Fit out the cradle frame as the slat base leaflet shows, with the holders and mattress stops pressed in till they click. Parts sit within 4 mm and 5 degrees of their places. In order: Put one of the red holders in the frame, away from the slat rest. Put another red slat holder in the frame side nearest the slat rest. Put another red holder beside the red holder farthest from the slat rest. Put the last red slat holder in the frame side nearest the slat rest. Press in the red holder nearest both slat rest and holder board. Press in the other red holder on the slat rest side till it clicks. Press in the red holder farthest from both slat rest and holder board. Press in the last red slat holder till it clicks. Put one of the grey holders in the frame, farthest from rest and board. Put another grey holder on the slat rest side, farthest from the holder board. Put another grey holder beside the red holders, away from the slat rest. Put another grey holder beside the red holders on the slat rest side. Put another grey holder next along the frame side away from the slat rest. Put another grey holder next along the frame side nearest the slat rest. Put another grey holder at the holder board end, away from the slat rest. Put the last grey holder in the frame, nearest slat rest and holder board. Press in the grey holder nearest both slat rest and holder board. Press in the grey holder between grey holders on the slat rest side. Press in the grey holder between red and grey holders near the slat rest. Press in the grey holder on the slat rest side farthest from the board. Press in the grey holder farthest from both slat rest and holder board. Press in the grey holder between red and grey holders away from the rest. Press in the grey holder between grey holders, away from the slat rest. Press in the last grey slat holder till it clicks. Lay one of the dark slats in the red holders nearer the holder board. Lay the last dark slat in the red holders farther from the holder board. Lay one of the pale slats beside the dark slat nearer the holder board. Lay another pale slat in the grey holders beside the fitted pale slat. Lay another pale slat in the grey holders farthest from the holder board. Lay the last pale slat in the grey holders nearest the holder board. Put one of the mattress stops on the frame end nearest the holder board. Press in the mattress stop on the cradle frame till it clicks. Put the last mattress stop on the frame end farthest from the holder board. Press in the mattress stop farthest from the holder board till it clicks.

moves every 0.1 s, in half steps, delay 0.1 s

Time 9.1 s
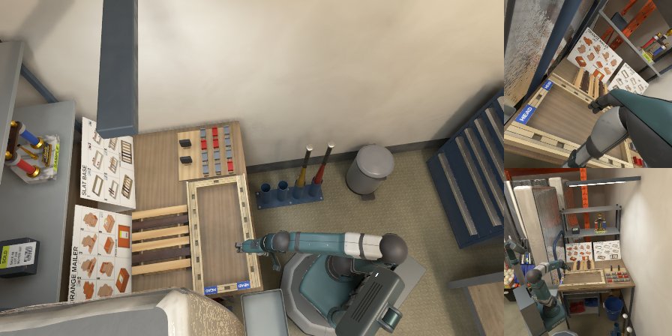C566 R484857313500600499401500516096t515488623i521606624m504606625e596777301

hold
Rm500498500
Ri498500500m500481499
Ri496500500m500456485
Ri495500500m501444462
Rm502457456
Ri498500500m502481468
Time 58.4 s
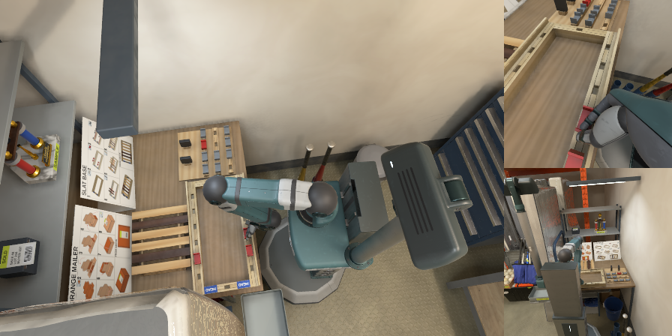C566 R477897339456570445495560580000t514534625i517550624m506544567e457771349

R500502498t504512497i500500501m500501498
hold
Rt502506499i500501500m500500499
Rt499500500i500500499m500499501
Rt500498500i500503500
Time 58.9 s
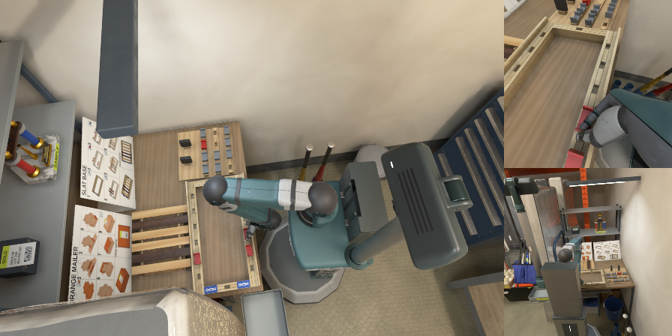C566 R477898339456570445495560580000t514533626i517549624m506544566e457771349

Rt500496500i499505500
Rt501496499i499508501m500500502
Rt501499499i498510501m500499504
Rt502501499m500499505
Rt501503499i499507501m500499506
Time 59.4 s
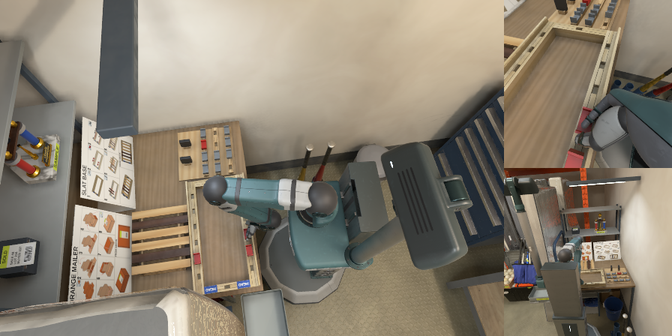C566 R477898339456571445495560580005t514529625i517555624m507543568e457771349

R500494498i499508502m500501506
R500476498i498509502m499502506
R494466509502500500500m499502503
R485466527506500501500i499500500m500501500
R474476551509502504500i500497500
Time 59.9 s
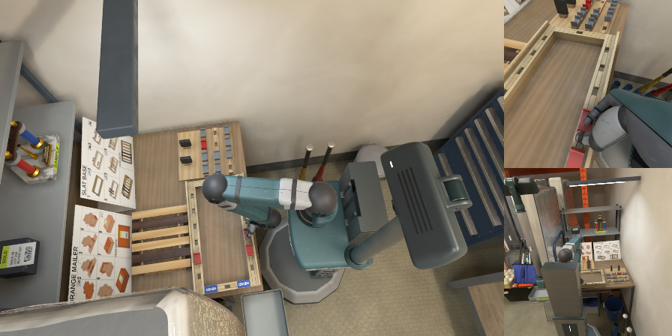C566 R477893340456571445495559581007t515532624i515565626m506543576e457766350

R464488574513502505500
R457496587516500504500
R456498592518500504500
R458498593518500504500
R458500593516500504500
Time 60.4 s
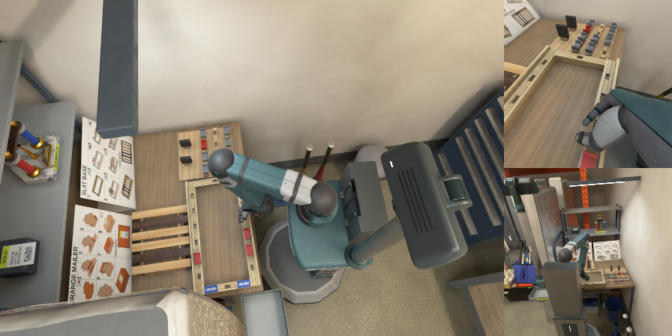C566 R467890359453575454493549587006t515532624i515562626m506543575e463757370

R457500595516500504500
R457498595516500504500
R457498595514500501500
R458498593514500501500
R458498593514500503500
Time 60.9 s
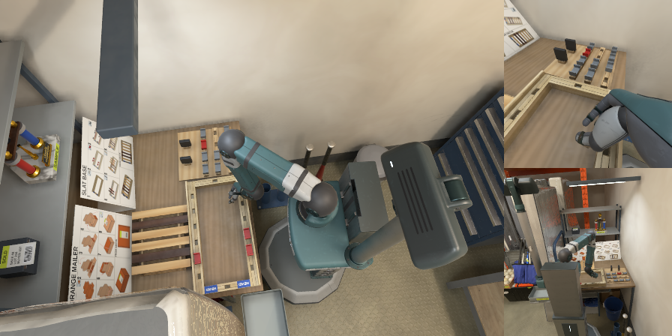C566 R455890384451580465492536593006t515532624i515562626m506543575e471753385

R460498593514500503500
R459498595514500501500
R460500593512500501500
R458500593512500503500
R458498593514500503500
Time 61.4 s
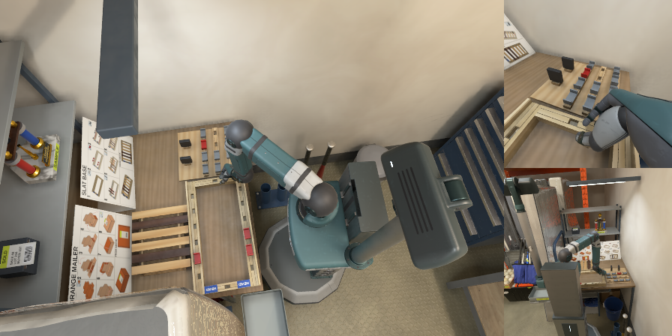C566 R443890409450583474491525596006t515532624i515562626m506543575e477753393

R458498593512500503500
R460498593512500503500
R460500593512500503500
R460498593512500503500
R460498593512500503500
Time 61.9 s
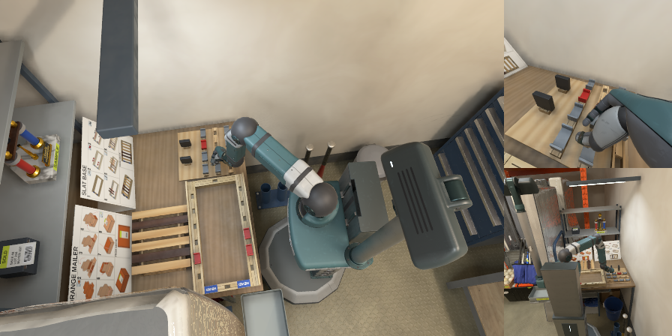C566 R431890434448584483490514599006t515532624i515562626m506543575e481759399

R460498593512500503500
R465506580510500502500
R474518560508500502500
R487518538
R496510516
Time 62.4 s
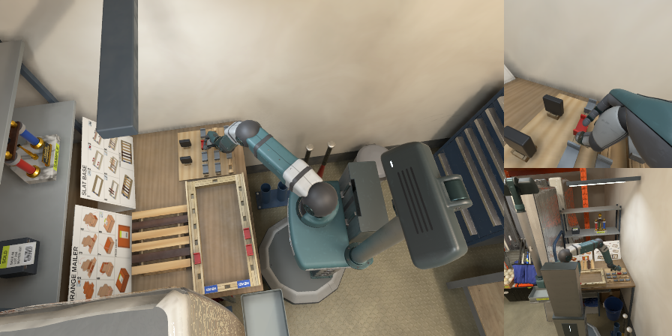C566 R420891456447584490489505599006t515532624i515562626m506543575e483770402

hold
hold
hold
R496514499
R492528500500500502500
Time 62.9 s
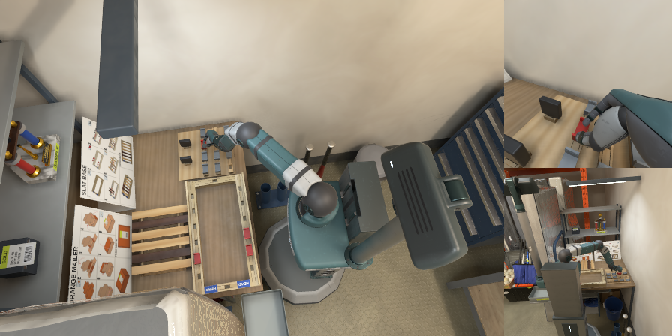C566 R420892458446584491490504599006t515532624i515562626m506543575e484772403

R490534498
R492534498
R496528499
R500522500
R502512500502500500500
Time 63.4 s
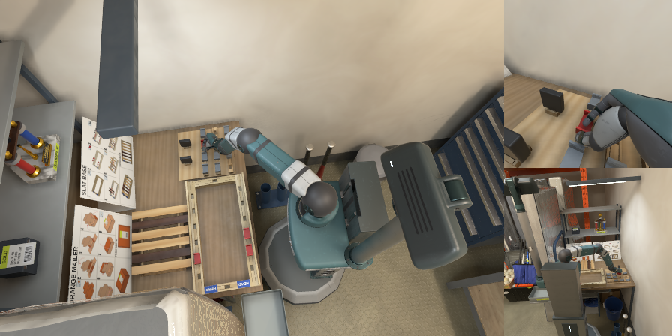C566 R418901458446584491490504599006t515532624i515562626m506543575e484782401

R502504500
hold
Rt500504500i501494500
hold
Rt500504500i501494500
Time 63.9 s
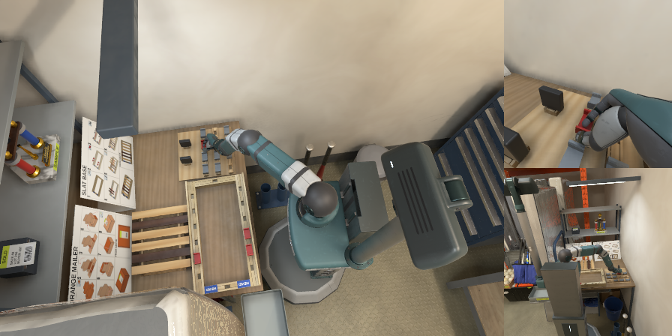C566 R418902458445583491489503599003t515534624i516559626m506543575e484783401

Rt500504500i501493499
Rt500501500i500497499m500500499
Rt501504499i501494498m500500497
Rt501505498i501495498
Rt501506498i501493498m500500497
Rt500505499i500495499m500500497
Rt500503499i500497499m500500497
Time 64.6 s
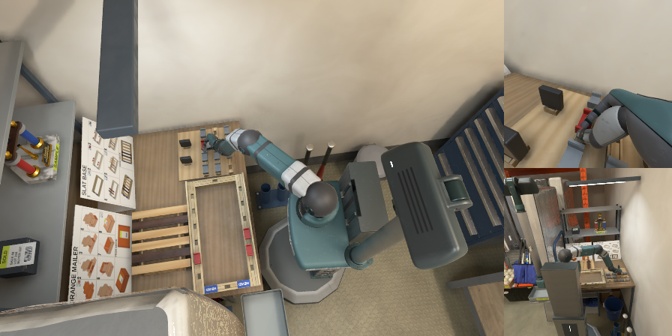C566 R418902458446583491489504599000t516537624i517553625m506544572e484784401

Ri500497499m500500497
Rt500504498i501496498m500500497
R500494500t500505498i501494498
R500488500t500506499m500501498
R498480500t501505499i501495498m500501498
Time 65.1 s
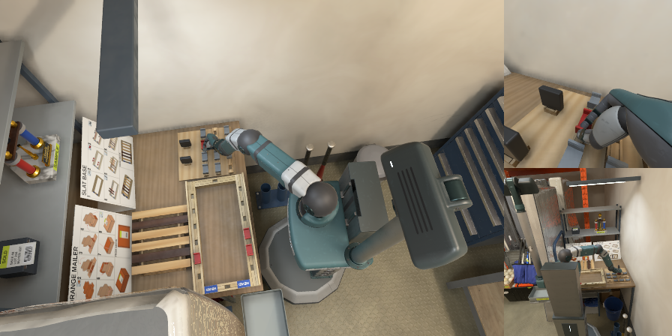C566 R418901458446583491489504599000t515537624i517553625m507544567e484783401

R499474496t501503500i501497499m500500499
R500462482498500501500m500500501
R498448463494500501500t500503499
R498442438490500500500i500496499
R497444415485500501500
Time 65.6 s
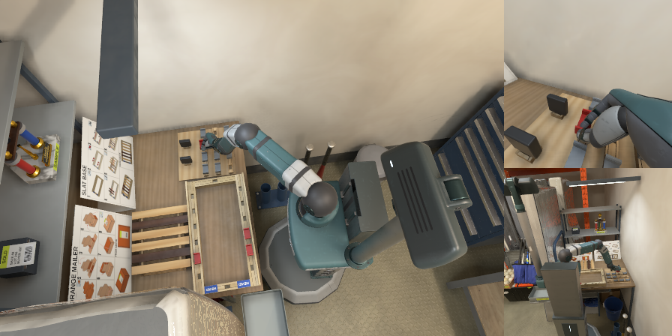C566 R418891453445583489489506599000t515537624i517554625m506544567e482772401

R496452403484500500500i500495498
R495460398484500500500t501504499i501494498
R496472394484500500500t501505499m500500499
R495482390484498500500t501506498i501494498
R495490390484498500500m500500498
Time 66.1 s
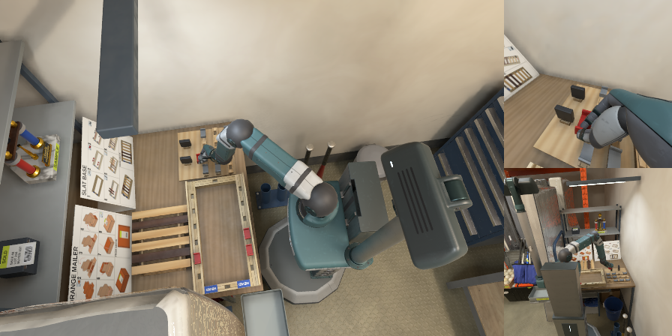C566 R418880426444580477489520597000t515537624i517553625m506544567e477752393

R495498390482500500500
R495502388482500500500i501495498
R495500388482498498500t500504499
R495500390482498498500t500503499i500496499m500500501
R495500390482500498500t500504499
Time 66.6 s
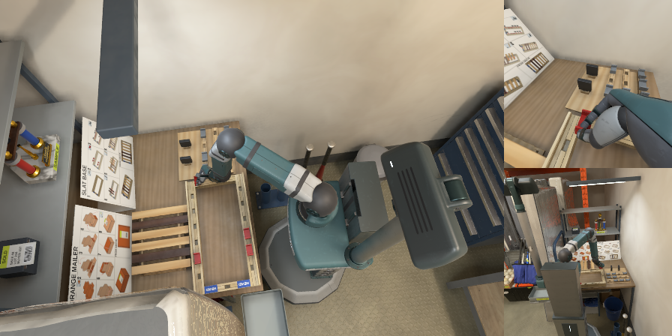C566 R417880397445576464489536593000t515537624i517553625m507544565e470746381

R497502390482500498500
R497502388482498496500t501503500m500500501
R495502388485498494500m500499501
R495502388485498494500m500499502
R497508388485500494500
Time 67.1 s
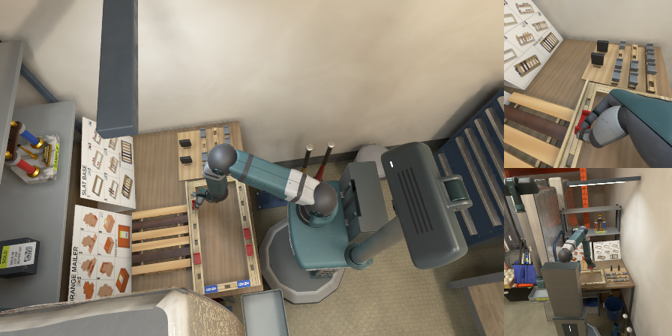C566 R417880368448571453490550586000t515536625i516553626m507544567e464743365

R497512390485500494500
R497516390485500492500
R496520394488500491500
R497528415489498493500
R500532440493500494500
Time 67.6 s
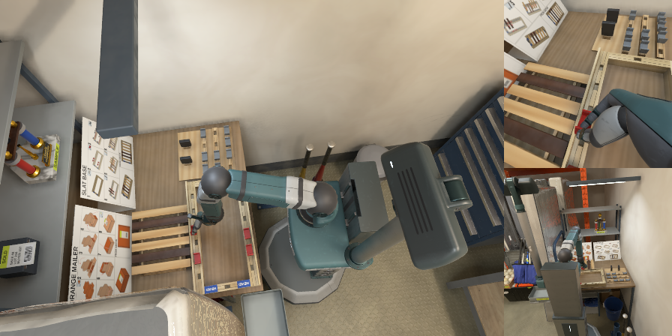C566 R416884339452567444494561579000t515536625i516553626m507543568e460745346

R499520469497500497500
hold
hold
hold
R500514498
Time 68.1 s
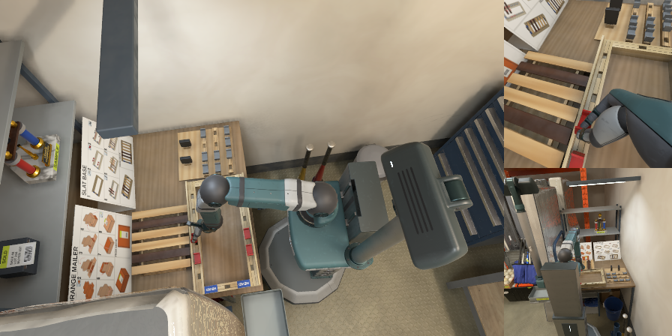C566 R416888334453567442495563577000t515536625i516553626m507543568e459749341

R502528499
R503530495
R502524492
R502520492500500498500
R504518493t500505498i501497499
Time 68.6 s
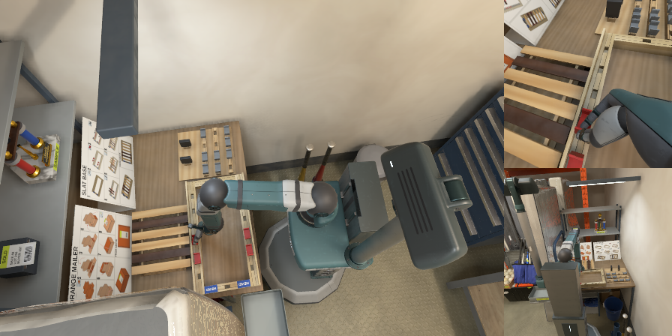C566 R417894332454567442494563577000t515535625i517552625m507543568e458754340

R502520490498500500500
R501518488
R500510492t503508498
Rt503509498m500501499
Rt503510497i500499499m500501498
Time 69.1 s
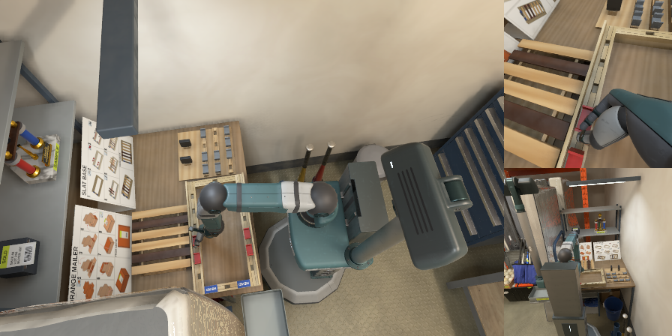C566 R417897330454566441495564577000t514533625i517550625m507543568e457758338

Ri500498499
Ri500496499m500500498
Rm500500498
Rt500503499i500497499m500500499
Rt500499500i500503500m500499503
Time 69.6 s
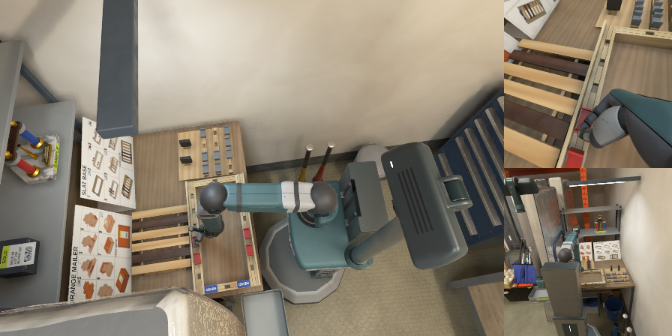C566 R417897330454566441495564577000t515539623i517550625m507544565e457758338

Rt500495501i499509501m500499507
Rt500494501i499511501m500499508
Rm500499504
Rm500500502
Ri499507501m500501502
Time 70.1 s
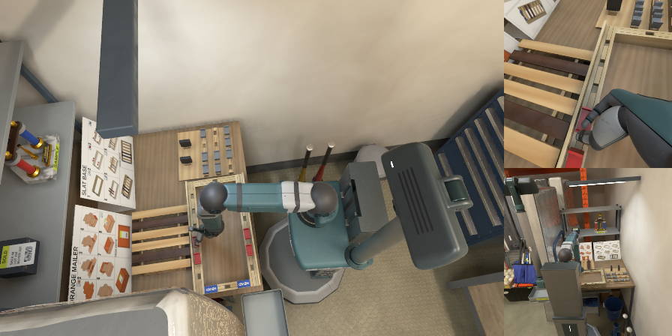C566 R417897330454566441495564577002t515533624i516557625m507543573e457758338

Ri498508501
R500492500
R500476500i498509501
R500470500502496500500t500489500i498520500
R498474500505486503500i499514500
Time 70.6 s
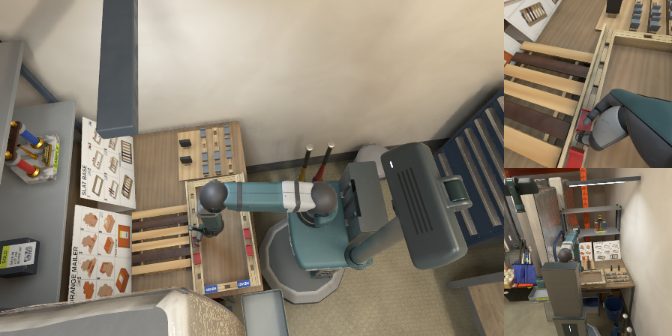C566 R417894330454567441494564577007t515532624i515564626m507544575e457755338

R496484499509478504500i500507500
R492492500513472505500i501498500
R492496500515468506500
R492496500517468506500t500499500
R491496502517468506500
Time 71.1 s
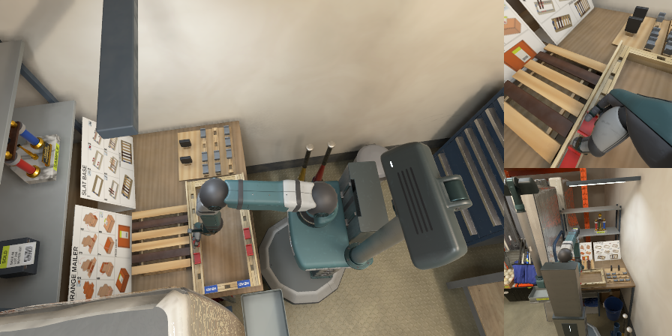C566 R416891330466572439473554580022t515522624i515573625m507544575e458752339

R491498502517468506500
R492498500518468504500
R494498501518468504500
R494498501517468506500
R492498500517468506500
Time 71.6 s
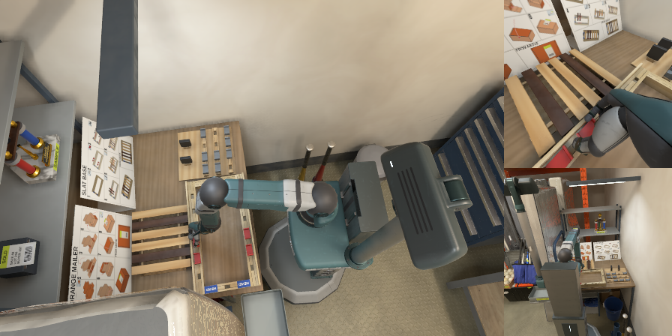C566 R415891331480580443447540575022t515522624i515573625m507544575e458752340

R492498500519468505500
R492498500519468505500
R494498499519468506500
R494500499519468506500
R494500499519470505500
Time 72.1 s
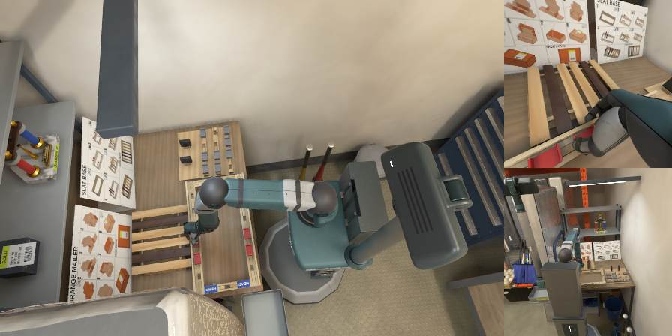C566 R413891331491588454424524561022t515522624i515573625m507544575e458752340

R494498499519470505500
R492498498519470505500
R492498498519470505500
R495500497519470505500
R495500497519470505500
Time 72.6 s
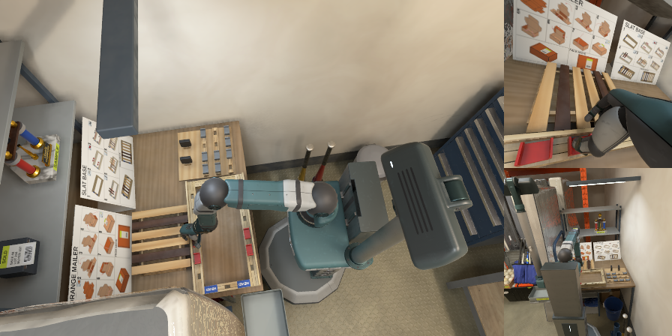C566 R411891332499595470409511540022t515522624i515573625m507544575e458752340

R494498499521470505500
R494498499521470507500
R497500497521470507500
R497500497521470505500
R497502497519472505500
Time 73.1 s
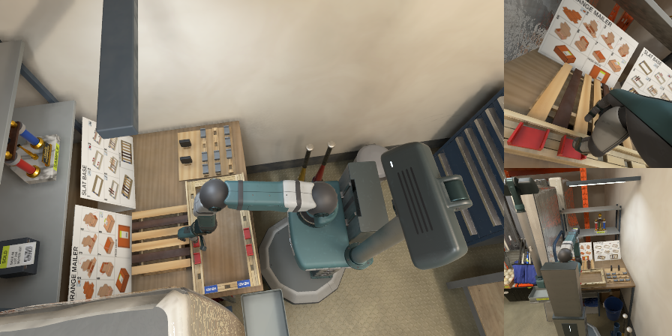C566 R410891332499599488401501513022t515522624i515573625m507544575e458752338

R496506499518474504500
R496506499514482503500
R498502500506492501500
hold
R500500500
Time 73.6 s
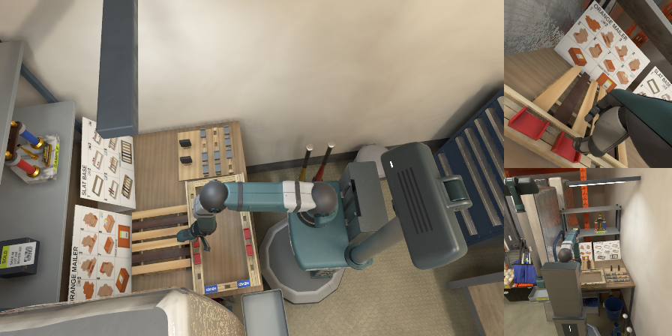C566 R409891332498600500400498497022t515522624i515573625m507544575e458753338

hold
R500508500
R498520500
R498532500
R500538500
R500538502
